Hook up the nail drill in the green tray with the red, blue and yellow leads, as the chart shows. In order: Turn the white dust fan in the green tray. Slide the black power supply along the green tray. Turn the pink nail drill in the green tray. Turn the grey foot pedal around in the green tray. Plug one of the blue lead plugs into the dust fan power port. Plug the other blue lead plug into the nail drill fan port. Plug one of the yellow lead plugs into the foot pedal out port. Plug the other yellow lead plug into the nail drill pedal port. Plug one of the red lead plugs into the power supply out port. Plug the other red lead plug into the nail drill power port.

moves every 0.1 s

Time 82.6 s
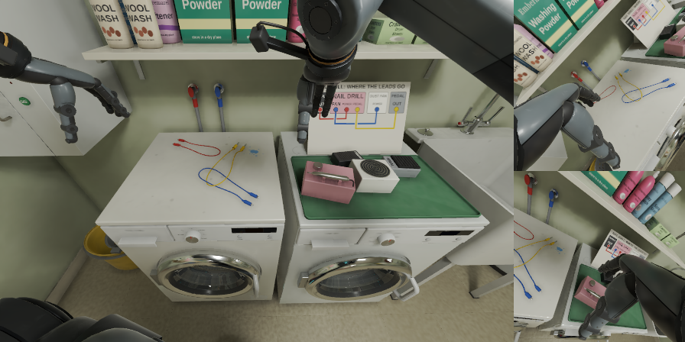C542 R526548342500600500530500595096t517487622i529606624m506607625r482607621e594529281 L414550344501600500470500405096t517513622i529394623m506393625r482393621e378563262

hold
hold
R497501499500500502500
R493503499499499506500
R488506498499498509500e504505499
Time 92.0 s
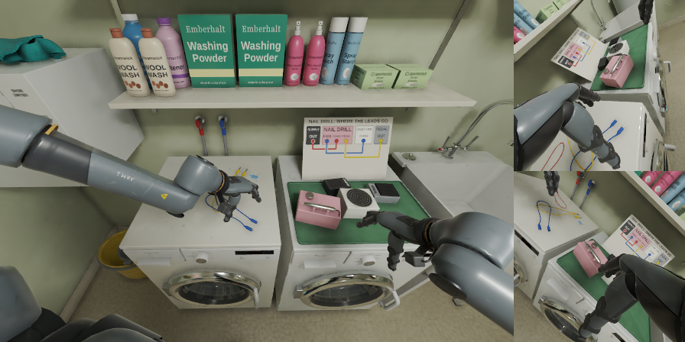C542 R579620315500600500481500598096t517487622i529606623m506607625r482607621e626576211 L489620344500600500428500431096t517513622i529394623m506393625r482393621e407519294

R500484500e499483500 L500483500e500483501
R500488500e499485500 L500488500e499486503
R500494500e499491500 L500494500e499493503
Le499498501
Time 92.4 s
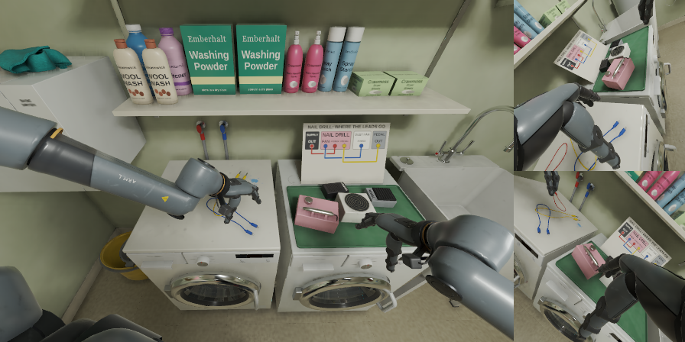C542 R579623315500600500481500598096t517487622i529606623m506607625r482607621e626576211 L489622344500600500428500431096t517513622i529394623m506393625r482393621e407520295

hold
hold
hold
B500500498
B500500491
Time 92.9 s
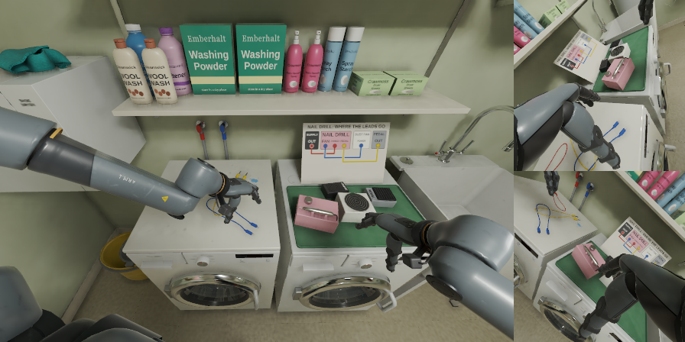C542 R579622315500600500481500598096t517487622i529606623m506607625r482607621e626576211 L489622344500600500428500431096t517513622i529394623m506393625r482393621e407520295

B500500479
B500500464
R502500499 L502500499500501500500 B500500451
R502500498500501500500 B500500440
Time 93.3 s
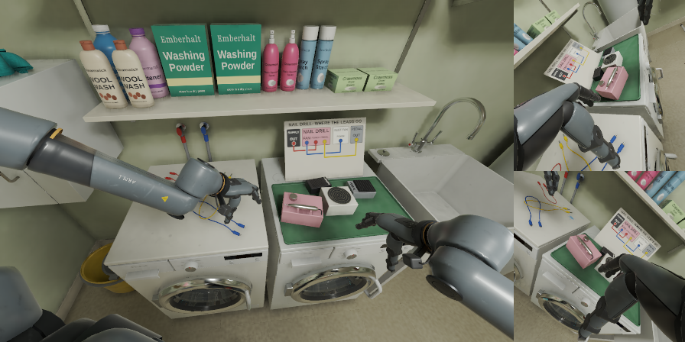C542 R580622315500600500481500598096t517487622i529606623m506607625r482607621e626576213 L489622344500600500428500431096t517513622i529394623m506393625r482393621e405520293

B500500432
L501499500 B500500427
B500500424
B500500423
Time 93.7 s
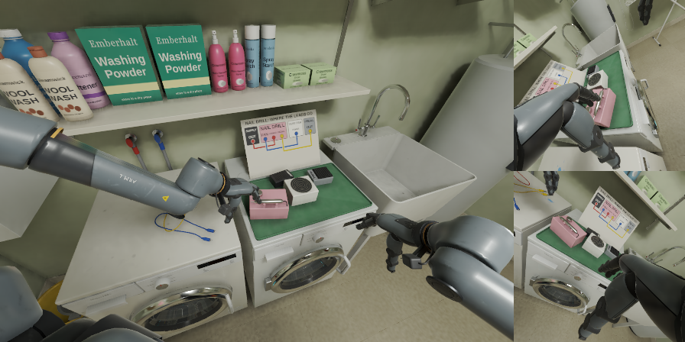C542 R580622315500600500481500598096t517487622i529606623m506607625r482607621e626576214 L489622344500600500427500431096t517513622i529394623m506393625r482393621e405520293

B500500424
B500500429
B500500436
B500500445
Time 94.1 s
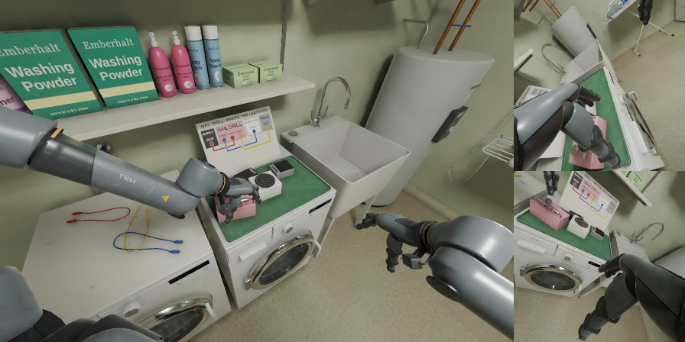C542 R579622315500600500481500598096t517487622i529606623m506607625r482607621e625576213 L489622344500600500427500431096t517513622i529394623m506393625r482393621e405520294

B500500455
B500500468
L498500500 B500500482
R499500501 B502500494
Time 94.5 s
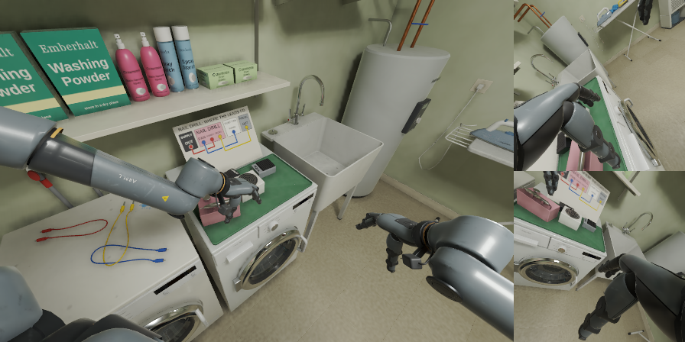C542 R579622315500600500481500598096t517487622i529606623m506607625r482607621e625576210 L489622344500600500428500431096t517513622i529394623m506393625r482393621e407520295

L498500500 B510500500
B523500502
B536500501
R502503506 B547500501
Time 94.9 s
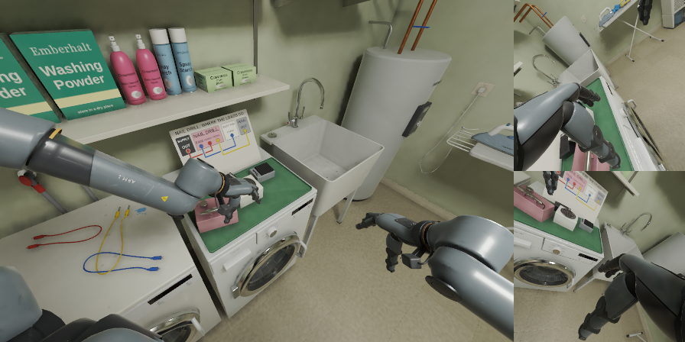C541 R580622315500600501481499598096t517487622i529606623m506607625r482607621e625576209 L489622344500600501428501431096t517513622i529394623m506393625r482393621e407520294

B556500500
R501501503 B561500500
B563500500
R499499499500499500500 B562500500
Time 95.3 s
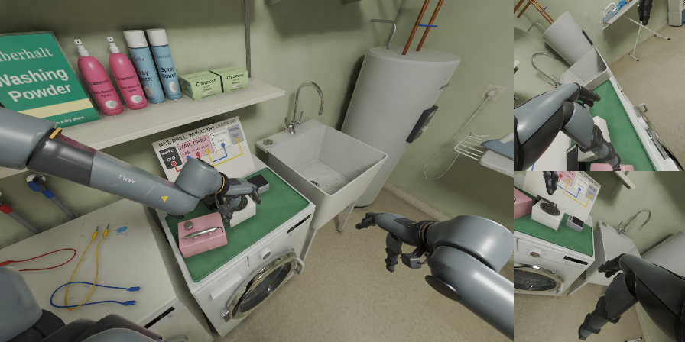C542 R579622315500600500481500598096t517487622i529606623m506607625r482607621e624576207 L489622344500600500428500431096t517513622i529394623m506393625r482393621e406520292

B559500500
B552500500
B542500501
B529500500
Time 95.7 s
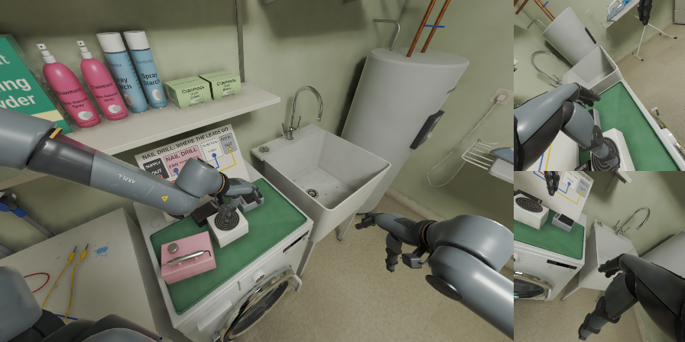C542 R579623314500600499481500598096t517487622i529606623m506607625r482607621e624576207 L489623343500600499427500431096t517513622i529394623m506393625r482393621e406520292

B516500500
B505500503
B500500511
B499500523
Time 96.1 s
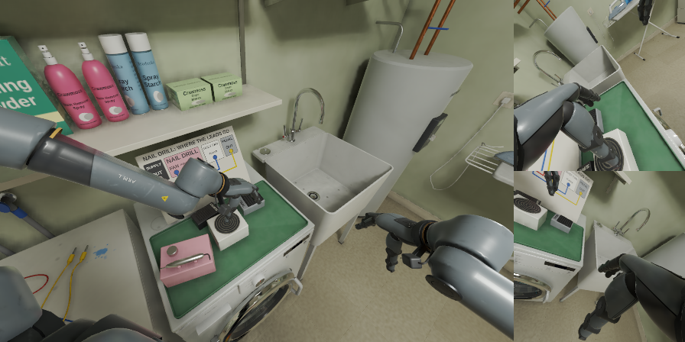C542 R579622315500600500481500598096t517487622i529606623m506607625r482607621e625576210 L489622344500600500427500431096t517513622i529394623m506393625r482393621e407520297

L499500500500499500500 B499500536
R499501504 B500500548
L498501502 B500500558
B500500565
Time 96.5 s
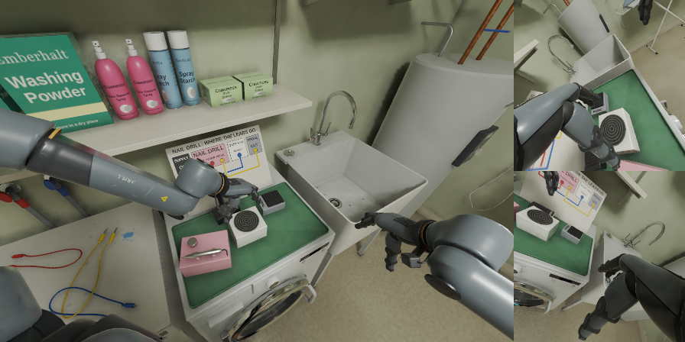C542 R579622315500600500481500598096t517487622i529606623m506607625r482607621e625576207 L488622344500600500428500430096t517513622i529394623m506393625r482393621e408520297

B500500571
L499499498 B500500575
B500500579
B500500580
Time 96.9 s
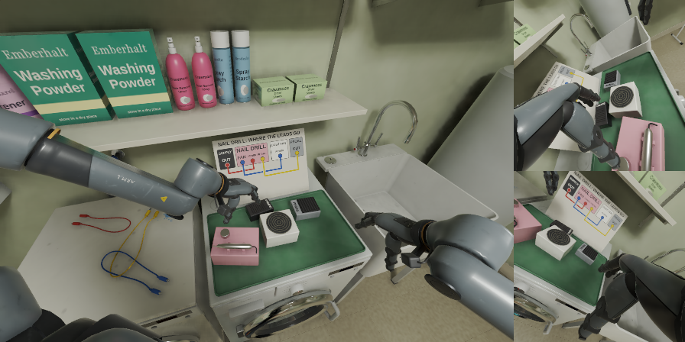C542 R579622315500600500481500598096t517487622i529606623m506607625r482607621e625576207 L488622344500600500428500431096t517513622i529394623m506393625r482393621e409520298

B500500579
B500500575
B500500569
B500500562
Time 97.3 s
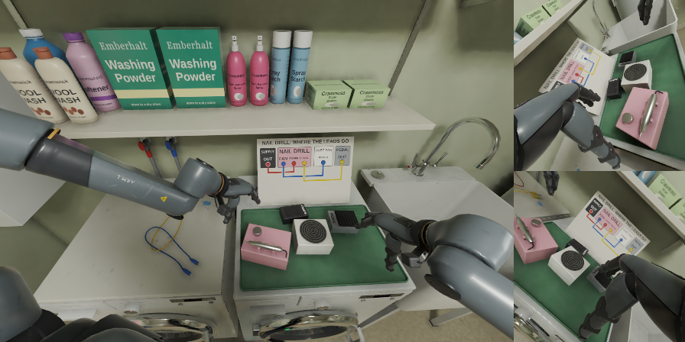C542 R579622315500600500481500598096t517487622i529606623m506607625r482607621e626576208 L489622344500600500428500431096t517513622i529394623m506393625r482393621e409520297

B500500553
B500500543
L501500500 B500500532
R501500499 B500500520
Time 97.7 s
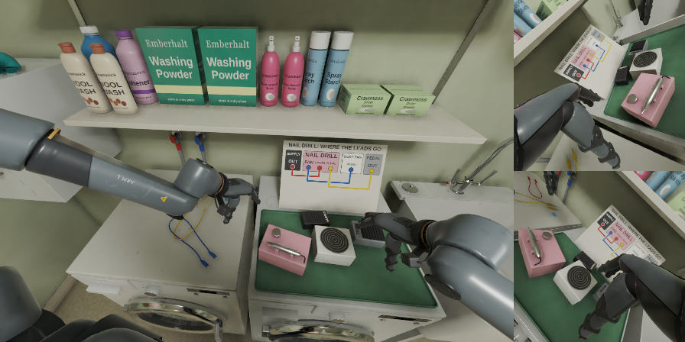C542 R579622315500600500481500598096t517487622i529606623m506607625r482607621e626576210 L489622344500600500428500431096t517513622i529394623m506393625r482393621e407520296

L502500500 B500500508
hold
hold
R501500500
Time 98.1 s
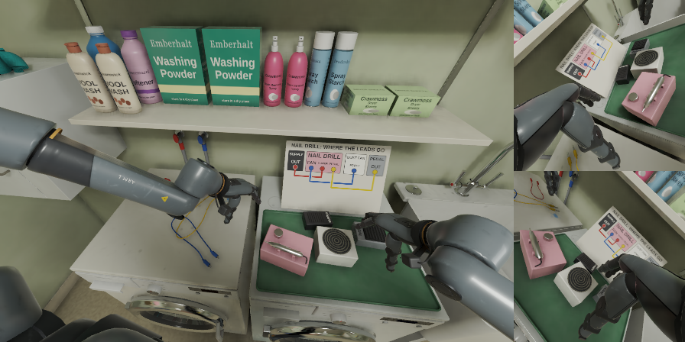C542 R579622315500600500481500598096t517487622i529606623m506607625r482607621e625576211 L489622344500600500428500431096t517513622i529394623m506393625r482393621e407520295

hold
hold
hold
hold
hold
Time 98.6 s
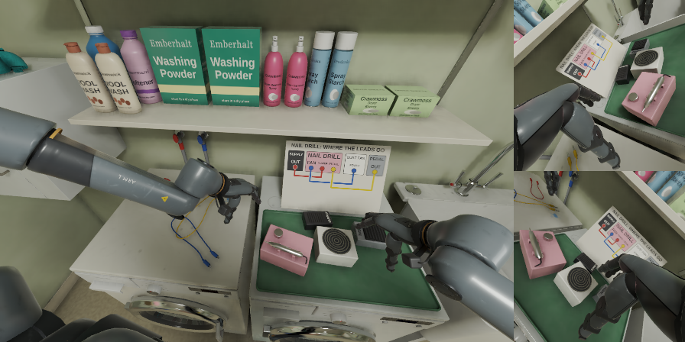C542 R579622315500600500481500598096t517487622i529606623m506607625r482607621e626576211 L489622344500600500428500431096t517513622i529394623m506393625r482393621e407520295

Rt500497499i500504498m500502499
Rt500489495i501513493m500508495r500505498
Rt500481489i502520487m500515490r499512493
Rt500480486i502521485m500516489r498519487
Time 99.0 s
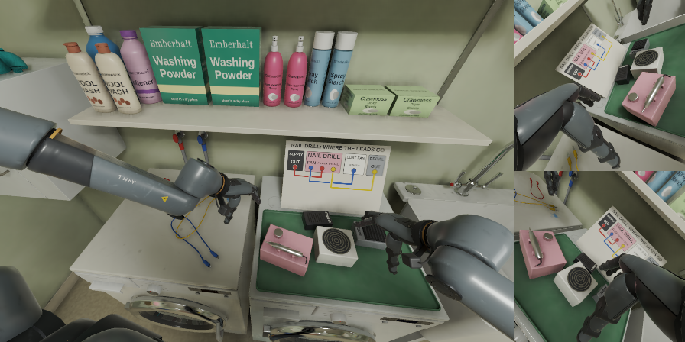C542 R579622315500600500481500598096t517477617i530616619m506615620r482612619e626576211 L489622344500600500428500431096t517513622i529394623m506393625r482393621e407520295

Rt500486489m500515488
Ri501507493m500511492r499508493
Rr499507494
hold
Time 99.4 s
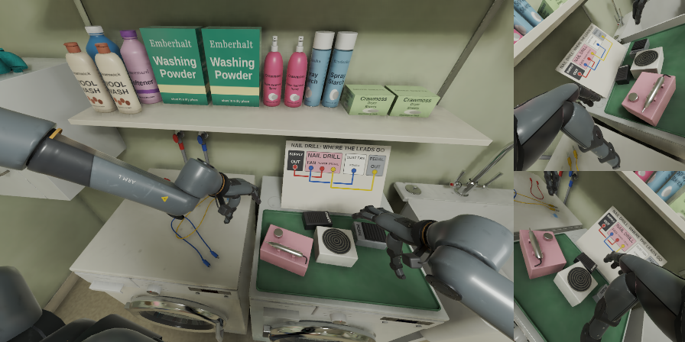C542 R579622315500600500481500598096t517464607i532630607m506631608r480627607e626576211 L489622344500600500428500431096t517513622i529394623m506393625r482393621e407520295

R499502502500501500500t500502502i499495504m500496503r500497503
R495510510500505500500t500505503i499494505m500494505
R491520521500510500500i499494505r501494505
R485531532500513500500t500504502i499495503m500495504r500496503
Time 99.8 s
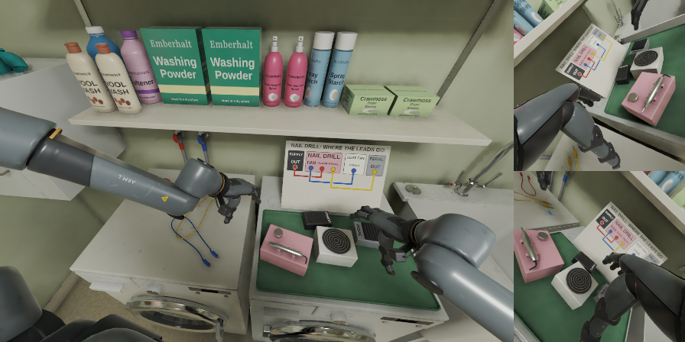C542 R577627320500600500488500599096t517467609i531624611m506626612r480624610e623583216 L489622344500600500428500431096t517513622i529394623m506393625r482393621e407520296

R481538539500515500500t500504505i500497502
R480538539500515500500t500506504i500496502m500498501
R482534533501514499500t500500501i500500501
R489527520501510499500t500501501m500499500
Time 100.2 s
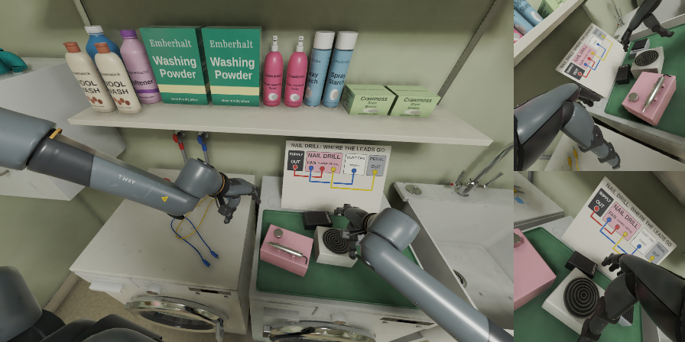C542 R570642335500600499510501600096t517472613i531620614m506623614r480622611e612600231 L489622344500600500428500431096t517513622i529394623m506393625r482393621e407520295

R495521508501505500500t500508505i500496502m500496502
R499512501t500499501i500499500m500500501
Rt500498499i500501499m500501500
hold
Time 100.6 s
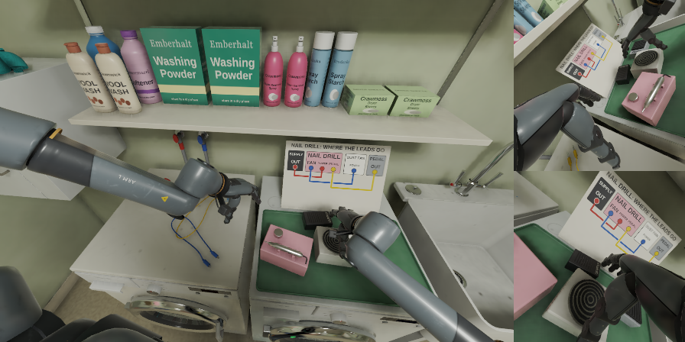C542 R568648337500600500514500599096t517473615i531620614m506622615r480622612e609603233 L489622344500600500428500431096t517513622i529394623m506393625r482393621e407520295

hold
R499510500
R499520499500500499500
R499522498
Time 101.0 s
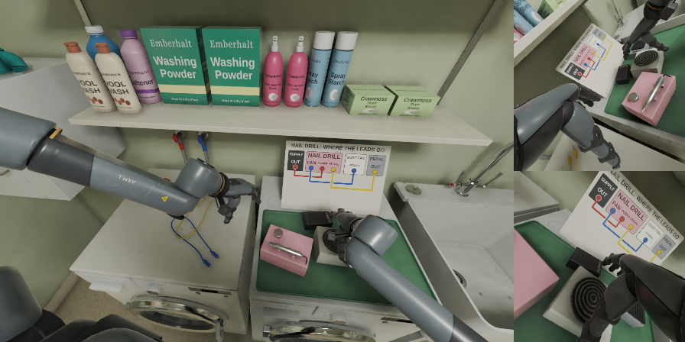C542 R568652337500600500514500599096t517471613i531622613m506623615r480622612e608605233 L489622344500600500428500431096t517513622i529394623m506393625r482393621e407520295

R499519498
R500517499
R500515500
R500509500
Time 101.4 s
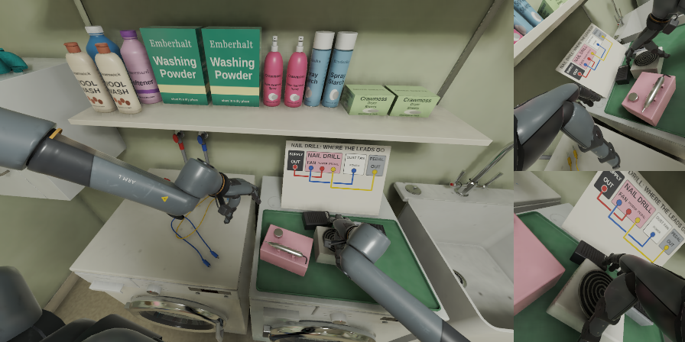C542 R568659337500600500514500599096t517471613i531622613m506623615r480622612e606607232 L489622344500600500428500431096t517513622i529394623m506393625r482393621e407520295

hold
hold
hold
Rt500504503i499496504m500495504r501495504
hold
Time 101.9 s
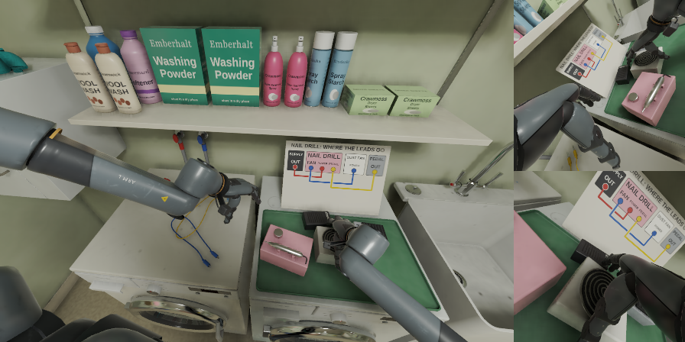C542 R568660337500600500514500599096t517473615i531620615m506621617r481620613e606607232 L489622344500600500428500431096t517513622i529394623m506393625r482393621e407520295

Rt500504502i499494504m500495504r501494504
Ri499492505m500494504r501494504
Ri499492504m500494503r501494503
Rt500501500i499493504m500494503r501494503
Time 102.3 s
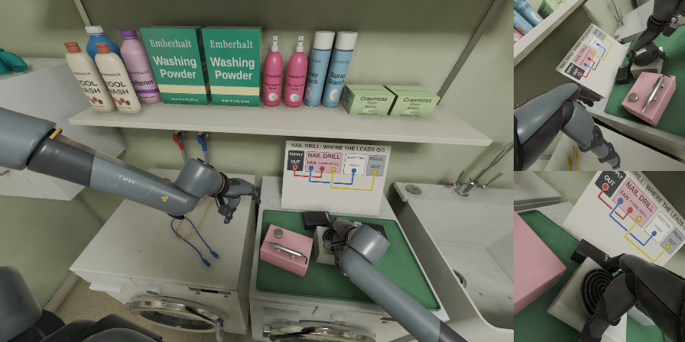C542 R568660337500600500514500599096t517476617i530612620m506613621r481612618e606607232 L489622344500600500428500431096t517513622i529394623m506393625r482393621e407520295

Rt500503501i499494503m500494503r501494503
Rt500504502i500499501m500495503
Rt500504502i500499500m500495502r500496502
Rm500495501r500496501
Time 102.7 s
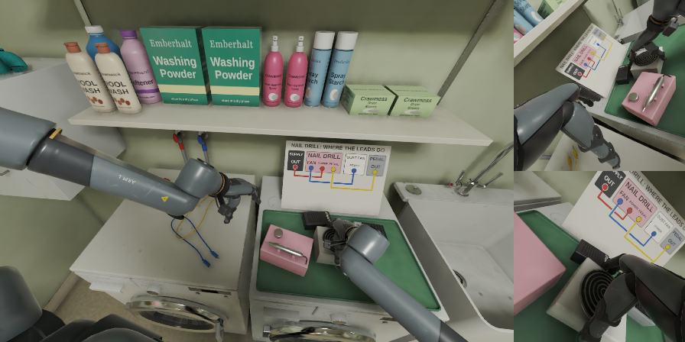C542 R568660337500600500514500599096t517480618i530611621m506607624r482607621e606607232 L489622344500600500428500431096t517513622i529394623m506393625r482393621e407520295

Rt500506503i500499500m500495500r500496500
Rt500507503m500501500r500499500
Rt500505502m500499500
Rt500514504i499492503m500494501r500496501
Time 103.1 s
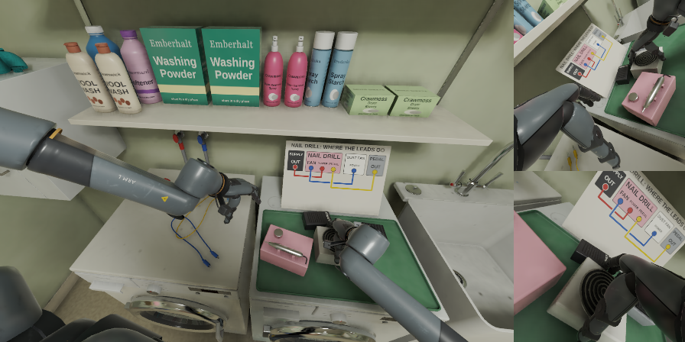C542 R568660337500600500514500599096t517483620i530612621m506607624r482607620e606607232 L489622344500600500428500431096t517513622i529394623m506393625r482393621e407520295

Rt500528505i499483505m500488502r500493502
Rt500539504i498476505m500484501r501491502
Ri499478505
R500501500i499480504m500484501r501491502
Ri499481504
hold
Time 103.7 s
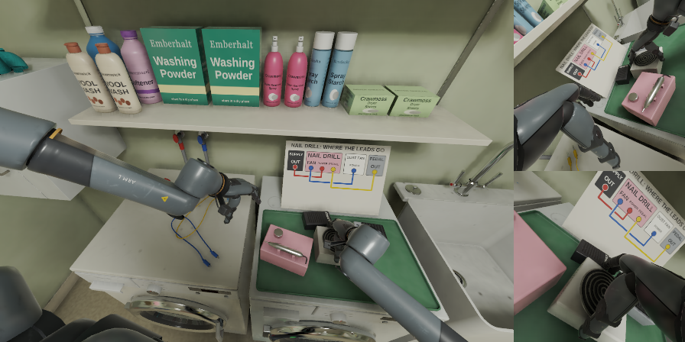C542 R568660337500600500514500599096t517487621i529608621m506607624r482607620e606607232 L489622344500600500428500431096t517513622i529394623m506393625r482393621e407520295

hold
hold
hold
Rt501535503i499480505r500493502
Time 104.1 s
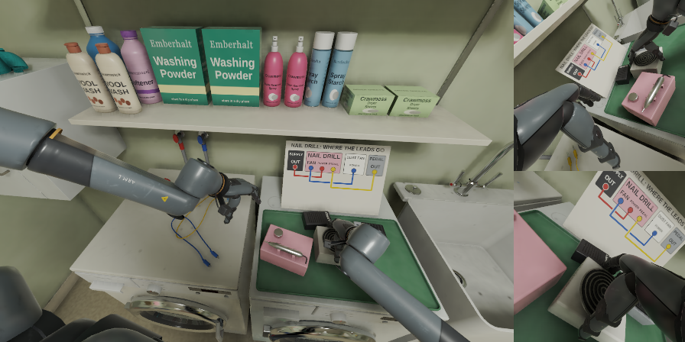C542 R568660337500600499514501599096t517486621i529608621m506608624r482608620e606607232 L489622344500600500428500431096t517513622i529394623m506393625r482393621e407520296

R500497501501501500500
R500489501e504496501
R502476500501506499500t500534503i499479505m500481501r501491502
R505460498501515499500
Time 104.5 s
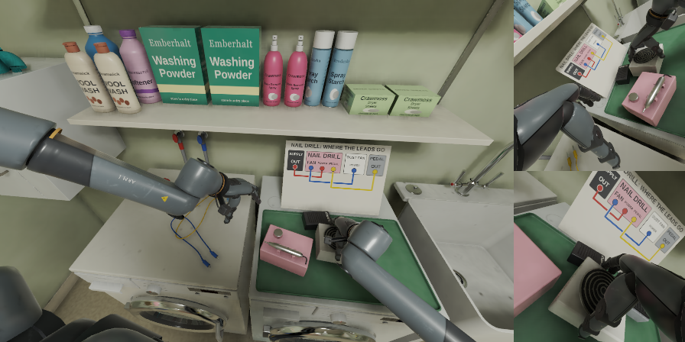C542 R569654335500600499521501598096t518487622i529609621m506608624r482608620e606606231 L489622344500600500428500431096t517513622i529394623m506393625r482393621e406520294

R509455493501522500500
R514463490501526500500
R520477487501528499500t499533503i499478506m500481502
R524489485500528499500
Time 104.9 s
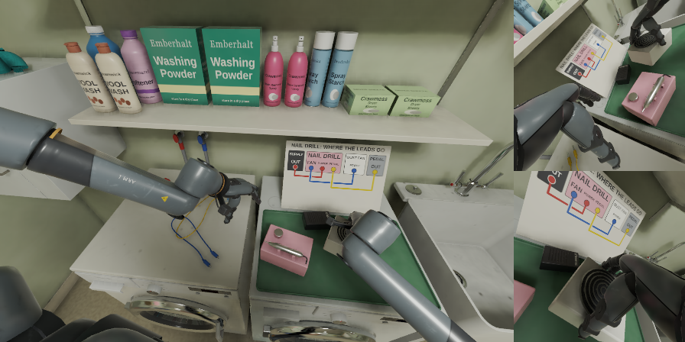C542 R576642331500600500556500583096t518487622i529610621m506608624r482608620e605608232 L489622344500600500428500431096t517513622i529394623m506393625r482393621e407520295

R526495484500528499500e495506495
R526497483500529499500e494506496
R526497483500529500500t498532503i499477505e493506497
R525496483500528500500e492507498
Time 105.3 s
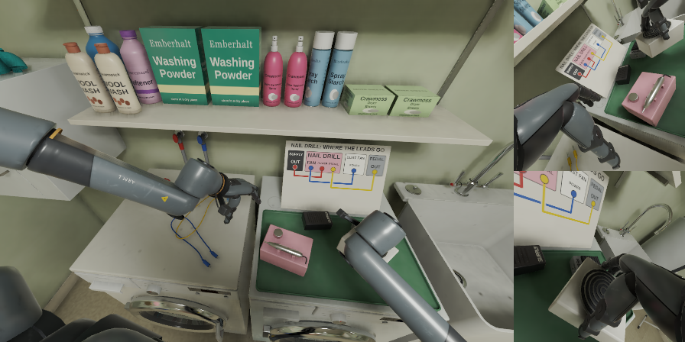C542 R587642325499600500585501553096t518487622i529609621m506608624r482608620e602611229 L489622344500600500428500431096t517513622i529394623m506393625r482393621e407520295

R526498483500528499500e492507499
R526500483500529499500e491507500
R523508485500529499500e489508502
R518523488500528499500e485510503
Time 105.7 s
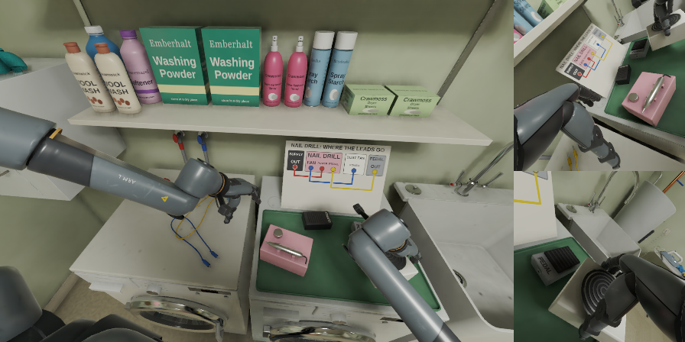C542 R597645318500600500599500513096t517487622i529609621m506608624r482608620e598614229 L489622344500600500428500431096t517513622i529394623m506393625r482393621e407520295

R512532492500523499500t498531503i499478505r501490503e484510503
R507531495500517499500e487507503
R504524497500511500500
R502516498500505500500i499478505r501488503
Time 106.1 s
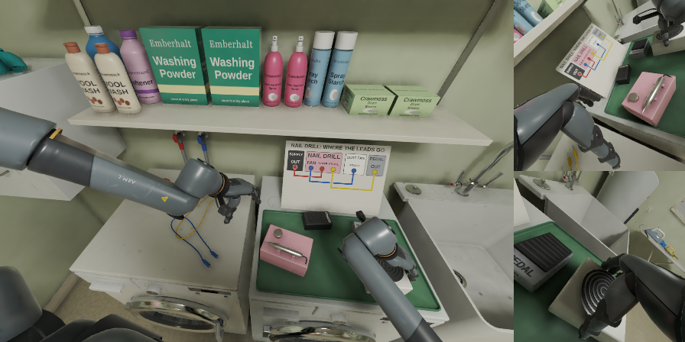C542 R601659316500600500600500491096t517487622i529609621m506608624r482608621e592617230 L489622344500600500428500431096t517513622i529394623m506393625r482393621e407520295

R500508499
hold
R499501499
hold
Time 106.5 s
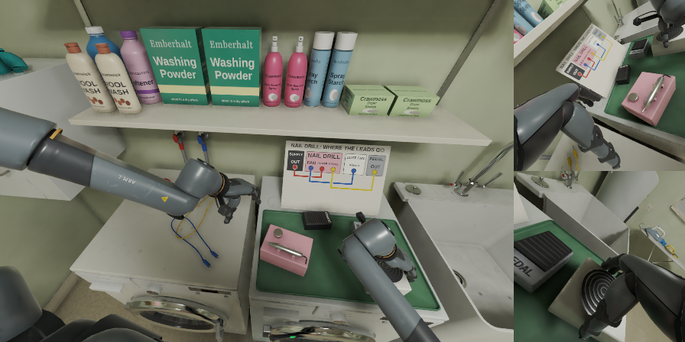C542 R601660317500600500600500490096t516487621i529609621m506608624r482608621e592618230 L489622344500600500428500431096t517513622i529394623m506393625r482393621e407520295

hold
R499503499t499515503i500489503m500490501r501494502
Rt500499500i500500501m500499500r500499500
Ri500501500m500501500r500501499
Rt500499500i500500499m500502499r500502499
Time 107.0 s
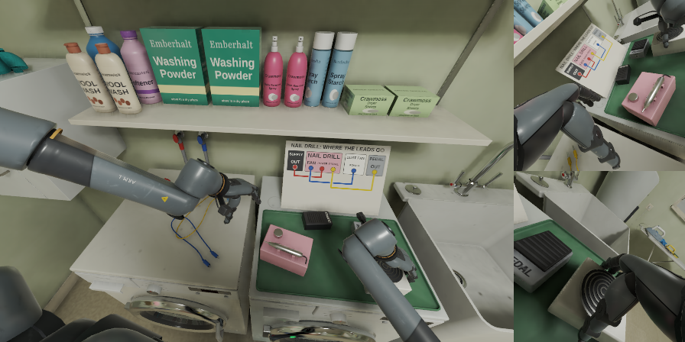C542 R601660316500600500600500490096t516483620i530613620m506609624r482609620e592618230 L489622344500600500428500431096t517513622i529394623m506393625r482393621e407520295

Rt500501500i500500499m500502498r500502499
Rt500501500i500501499m500503498r500503498
Rt500494497i501509494m500508495r499508495
Rt500491495i501511492m500508495r499508495
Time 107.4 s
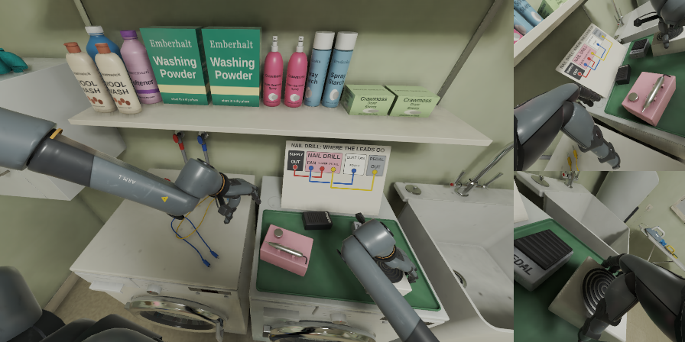C542 R601660316500600500600500491096t516483620i530615618m506614621r481613617e592618230 L489622344500600500428500431096t517513622i529394623m506393625r482393621e407520295

Rt500494496m500504497r500504497
Rt500499498i500502498m500499500r500499500
Rt500501500i500497502r500497502
Ri499495504m500498501
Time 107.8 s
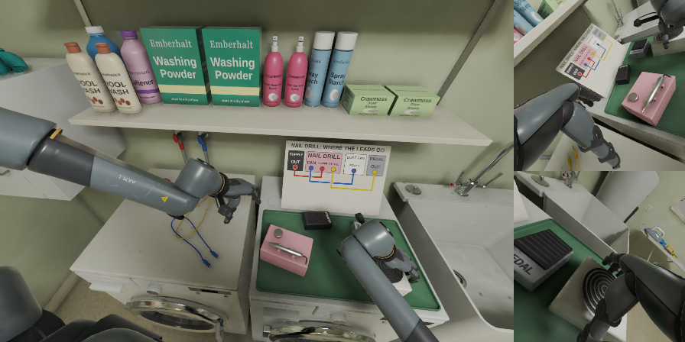C542 R601660316500600500600500491096t517479617i531622613m506617619r481617615e592618230 L489622344500600500428500431096t517513622i529394623m506393625r482393621e407520295

Ri499495504r500499501
Ri499495504
hold
hold
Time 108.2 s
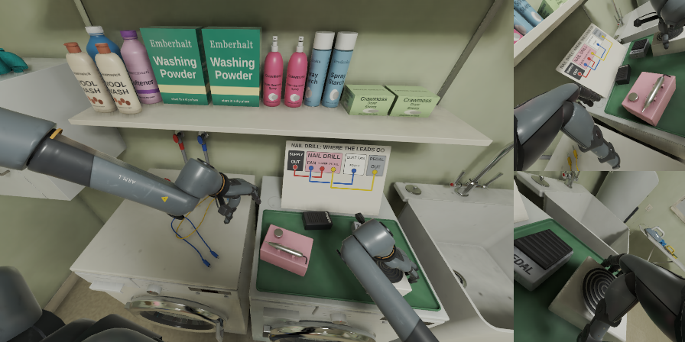C542 R601660316500600500600500491096t517478617i530616617m506616619r481616616e592618230 L489622344500600500428500431096t517513622i529394623m506393625r482393621e407520295

Ri500499501
hold
R500495500 L493500503
R500487500 L480500509
R498480502500497500500 L466499513
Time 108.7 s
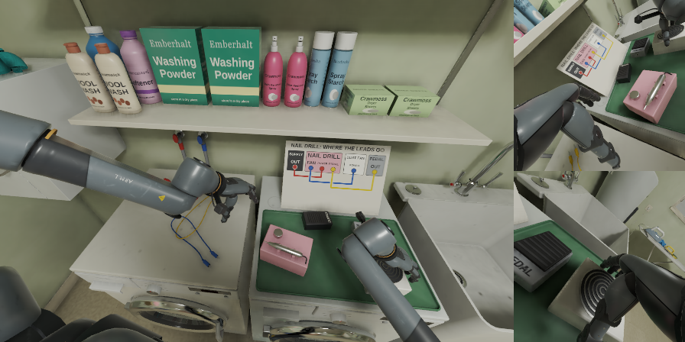C542 R601658316500600500600500491096t517478617i530615618m506616619r481616616e591618230 L485622345500600500428500431096t517513622i529394623m506393625r482393621e405520294

R494476507500493500500 L453499516
R489478513500486500500 L452500515
R485485519500479500500e512491507 L460500511
R483492523500474500500 L474500507
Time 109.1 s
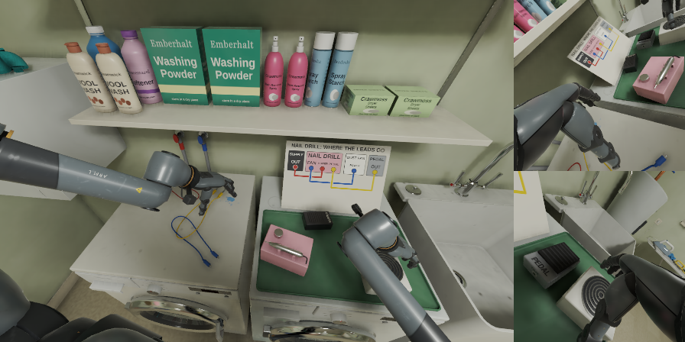C542 R597649322500600500599500511096t517478617i530615618m506616619r481616616e596615232 L467622351501600500428501431096t517513622i529394623m506393625r482393621e400518286

R482494525500473500500 L490500503
R479495527500473500500
R476496531500473500500
R474498533500473501500
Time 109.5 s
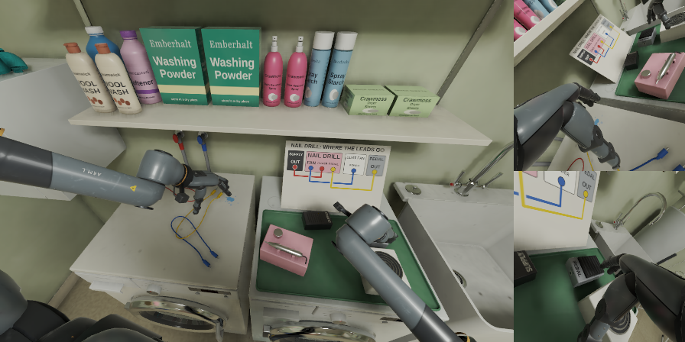C542 R587647333501600500587499549096t517478617i530615618m506616619r481616616e598612237 L464622352500600500428500431096t517513622i529394623m506393625r482393621e399517285

R473499535500473501500e504490520
R473500536500473501500
R473500536501473500500
R473501534501473501500
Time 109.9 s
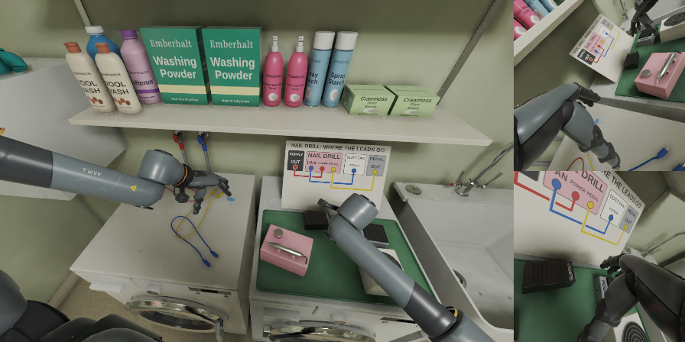C542 R576647348501600499561500579096t517478617i530615618m506616619r481616616e599608247 L464622352500600500428500431096t517513622i529394623m506393625r482393621e399517285

R475503531501473501500
R478506528501473501500
R480508526501473501500
R482508523500475501500
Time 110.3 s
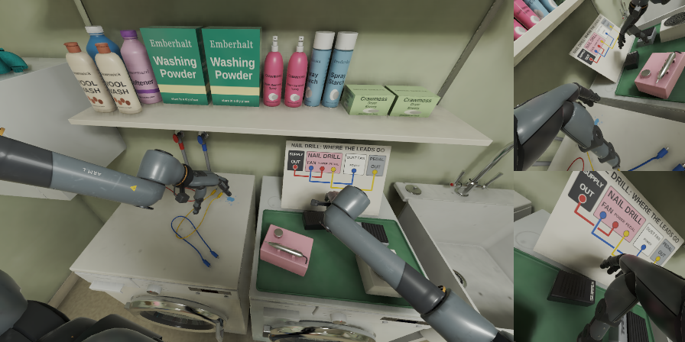C542 R566649360501600500525500597096t517478617i530615618m506616619r481616616e598604254 L464622352500600500428500431096t517513622i529394623m506393625r482393621e400517285

R484508521500477501500e499488517
R488510516501482501500
R494514508501490500500
R498514502
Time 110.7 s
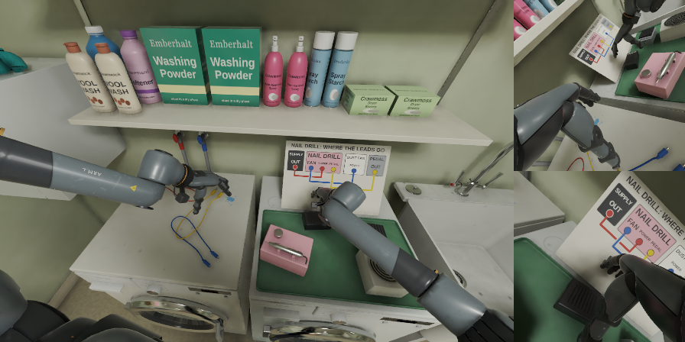C542 R561654367501600500499500600096t517478617i530615618m506616619r481616616e597600260 L464622352500600500428500431096t517513622i529394623m506393625r482393621e399517285

hold
hold
R500500500
hold
Rt500506503i499493504m500495503r501494504
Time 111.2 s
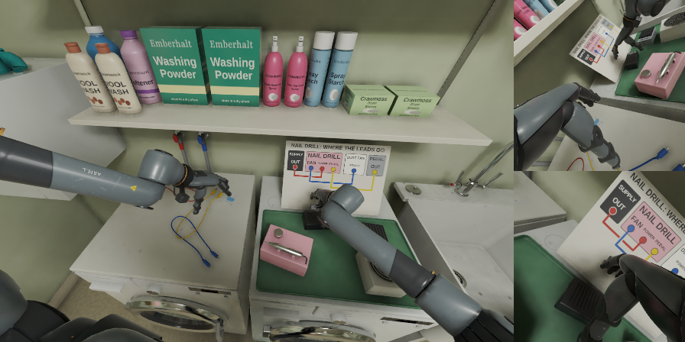C542 R560656367501600500499500600096t517478617i530615618m506616619r481615616e596601260 L464622352500600500428500431096t517513622i529394623m506393625r482393621e399517285

Rt500511506i499488506m500489505r501488505
Ri499487506m500488505r501487504
Rt500505502i499490503m500489502r501489502
Rt500504502i500498501m500497501r500496500
